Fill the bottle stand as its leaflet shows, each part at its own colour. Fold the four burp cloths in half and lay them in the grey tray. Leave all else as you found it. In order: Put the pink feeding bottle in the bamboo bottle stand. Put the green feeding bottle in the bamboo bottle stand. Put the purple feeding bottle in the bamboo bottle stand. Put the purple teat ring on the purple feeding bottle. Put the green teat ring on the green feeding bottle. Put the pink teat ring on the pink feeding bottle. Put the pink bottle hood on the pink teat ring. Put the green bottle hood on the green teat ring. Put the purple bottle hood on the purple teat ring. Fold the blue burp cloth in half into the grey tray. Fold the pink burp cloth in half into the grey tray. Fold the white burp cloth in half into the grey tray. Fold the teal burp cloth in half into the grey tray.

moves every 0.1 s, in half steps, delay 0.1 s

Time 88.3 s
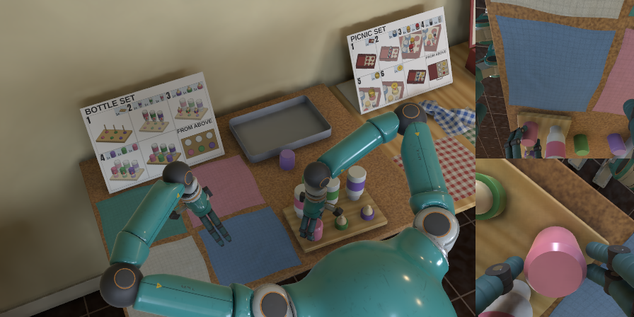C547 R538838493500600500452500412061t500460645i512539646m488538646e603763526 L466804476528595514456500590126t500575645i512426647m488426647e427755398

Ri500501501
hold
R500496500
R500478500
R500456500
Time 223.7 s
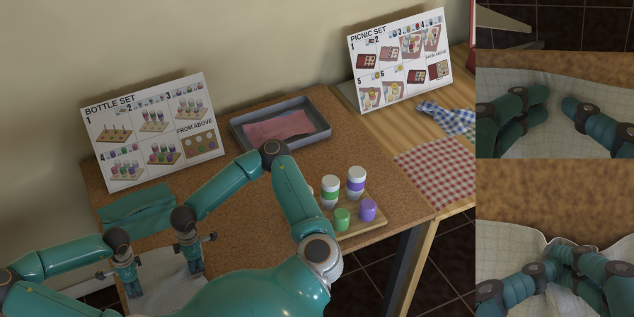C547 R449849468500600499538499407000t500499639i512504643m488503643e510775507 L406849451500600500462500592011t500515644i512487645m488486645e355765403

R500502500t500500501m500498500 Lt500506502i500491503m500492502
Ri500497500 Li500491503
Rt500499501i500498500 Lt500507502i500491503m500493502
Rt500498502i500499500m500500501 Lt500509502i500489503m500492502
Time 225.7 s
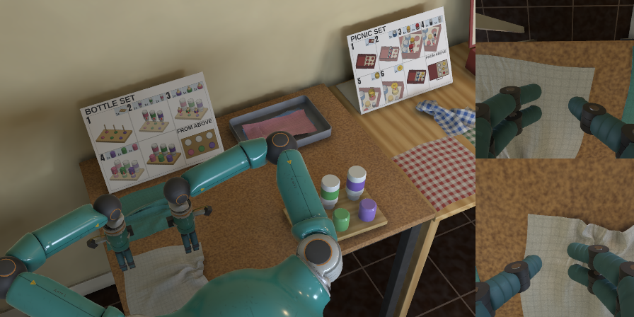C547 R446834480500600500535500406024t500479646i512520647m488520647e515768507 L402834466500600500465500594025t500522645i512479647m488480647e359760407

hold
hold
R500508500500502500500 L501508502501504502500
R500518500500506500500 L503518505501506502500
R500528500500508500500 L502526508500508500500
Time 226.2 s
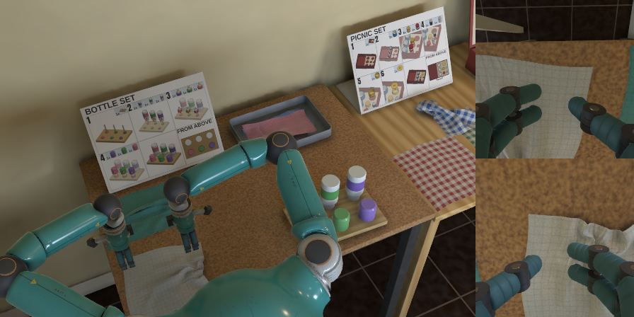C547 R446834480500600500534500406024t500479646i512520647m488520647e515768507 L402834467500600500467500594025t500522645i512479647m488480647e359760408

R499530498500510500500 L501530511502510499500
R501530497500510500500 L503530510500510500500
R502530499500510500500 L503528510500510500500
R502528499500508500500 L504528507500508500500
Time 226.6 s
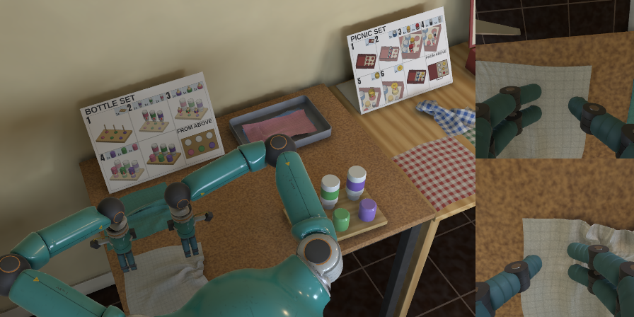C547 R446840480500600500527500404024t500479646i512520647m488520647e514771508 L402840469500600500473500596024t500522645i512479647m488480647e359763411

R500524500 L502524504500504500500
R500520500500502500500 L500522500
R500518500 L500520500
R500516500 L500516500
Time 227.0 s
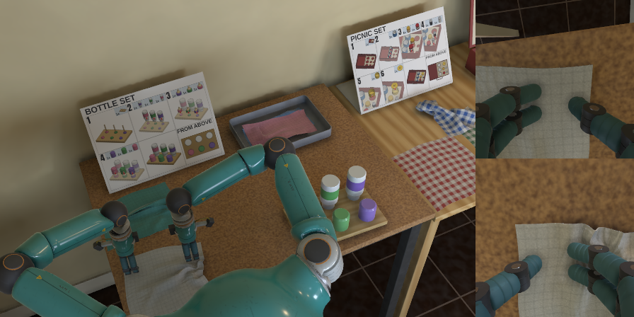C547 R446846480500600500523499403024t500479646i512520647m488520647e513774508 L402846470500600500477500597024t500522645i512479647m488480647e359766413

R500514500 L500514500
R500510500 L500512500
R500508500 L500510500i500501500
R500508500 Li500501500
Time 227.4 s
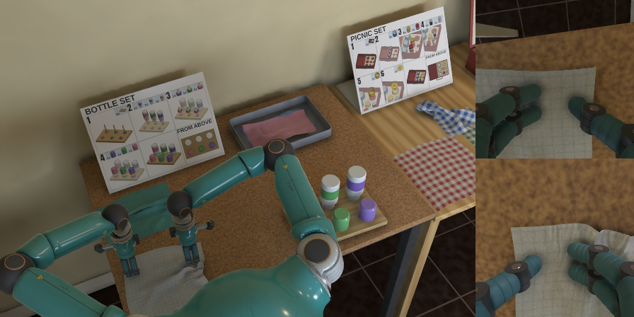C547 R446848480500600500523500403024t500479646i512520647m488520647e513776508 L403848470500600500477500597024t500522645i512479647m488480647e359767414

R500508500500500500500
L500510500t500499500
hold
L498510501m500499500
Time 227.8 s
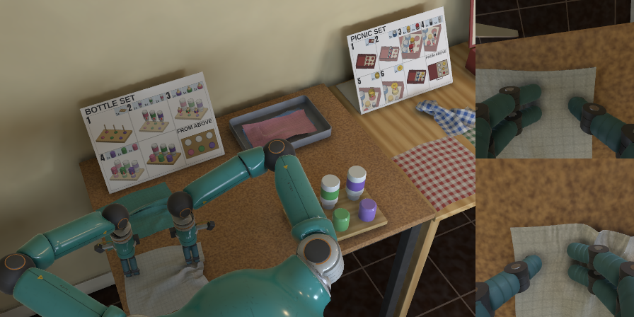C547 R446848479500600500523500403024t500479646i512520646m488520646e513776508 L403848470499600500477500597024t500521645i512479646m488480647e359767414

R496508506 L496510502
R494508510499496498500i500501500 L496510505499498498500i500502500
R490508516500494500500t500499500 L492510506500494500500
R487508523500494500500i500499500 L488510508502494499500
R486508525500494500500m500497500 L486510512502494499500m500501500
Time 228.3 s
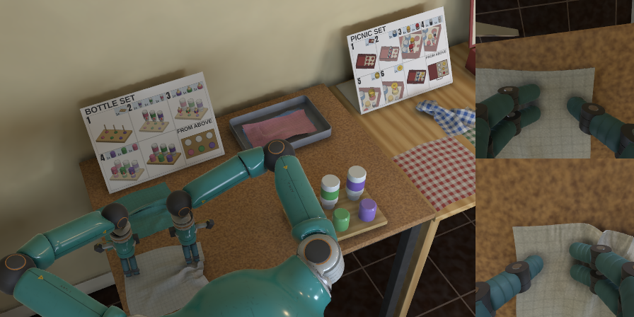C547 R445848480500600500525500403025t500480645i512522647m488523647e513776508 L402848470500600500475500597024t500520645i512478647m488479647e359767414

R484508526500494500500t500501500m500496500e495498498 L484510513500492500500t500501501i500505500
R484508526503494501500t500507498i500495499m500490498 L482512514501492502500m500502500
R484510526503496501500t500514495i500490497m500483496 L482512514503494501500t500502501i500509499m500501500
R486510525502496499500t500518492i500486495m500478494 L481512512503494501500i500511499
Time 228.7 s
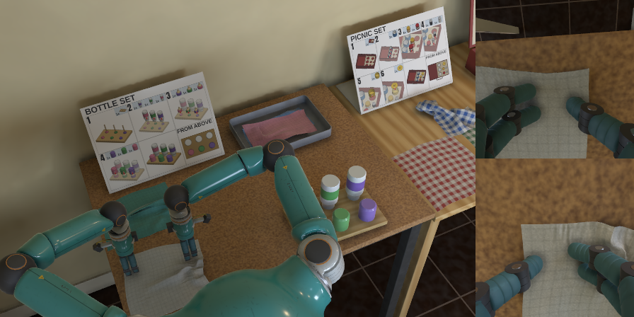C547 R443848484500600499530499405026t500481645i512520646m488530648e512776508 L401848472500600499470501595025t500519645i512474647m488480647e360768414

R487508527502494499500t500493502i500503501m500492500 L481512512503494501500t500503501i500513499
R487504523503494501500t500486505 L483512511503496501500i500514498
R489502519503496501500i500509503 L485512510503496501500t500503500i500516497
R489506517502496499500t500494502m500501501 L485514510503496501500i500517497
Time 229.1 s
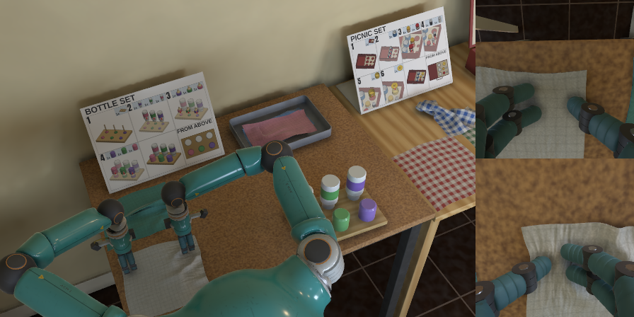C547 R441849489500600499534499406016t500484644i512516646m488519646e512777508 L399848473500600499466501594027t500521646i512473648m488480647e359768415

R489508517502496499500 L486512512503496501500t500502500i500517496
R489508517m500496500 L486512512i500518496e500500500
R490508516503498501500m500493500 L488512511503498501500i500517496e500500500
Rm500491499
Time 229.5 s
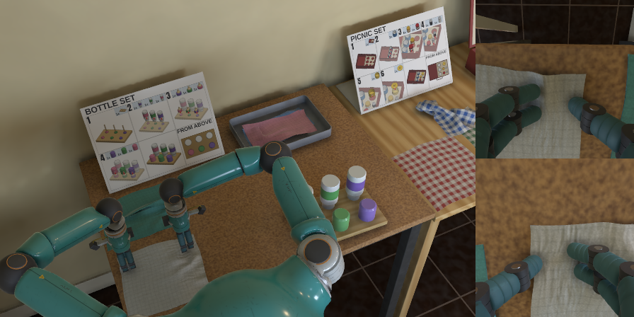C547 R439848491500600499537499407027t500479646i512520647m488527648e511777508 L398848474500600499463501593022t500520645i512482646m488480647e360768415

Rm500488498 Li500500499
Rm500486498 Li500491502
Rm500484497 Li500489503m500503500
Rm500483497 Lt500504502
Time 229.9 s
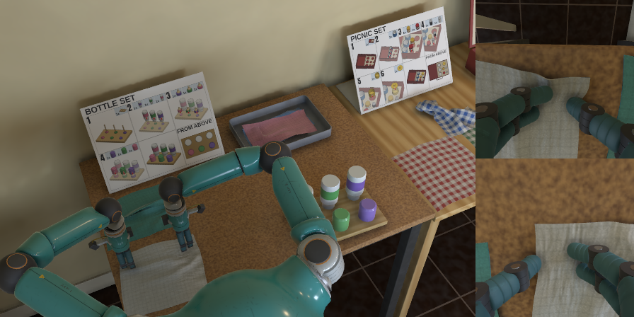C547 R439848492500600499538499408028t500478646i512520647m488528648e511777508 L397848475500600500463500593019t500520645i512488644m488478647e360768415

Rm500483496 Lt500505502m500504500
Rm500485496 Li500496501
Rm500488497 Li500496501m500505500
Rm500497499 Lt500506502i500496501
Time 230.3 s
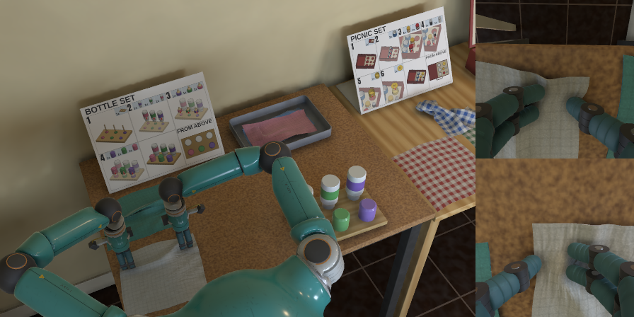C547 R439848492500600499538500407021t500479646i512521647m488515645e510777508 L397848475500600500463500593022t500520645i512483646m488478647e360768415

Rm500501500 Li500496501
R498506505500500500500i500499500m500503501 Lm500506499
R498504505m500505501 L494508501i500496501
R499492503i500498500m500507502 L494496501t500506502m500506499
